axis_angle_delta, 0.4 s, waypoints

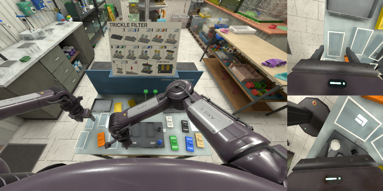R 275 114 45, 1 0 -100, 79 62 1, 42. L 407 397 88, 0 -1 -100, 6 -100 1, 74. Base. Head 0 52. Camera 131 4 730, 61 0 -79, 0 -100 0

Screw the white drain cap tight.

right position: 0.0 0.0 -0.1; rotation: 0.00 0.00 1.00 50.1
left position: 0.0 0.0 0.0; rotation: -0.28 0.76 0.59 0.6
base: 0.0 0.0 0.0
head: -0.1 0.0
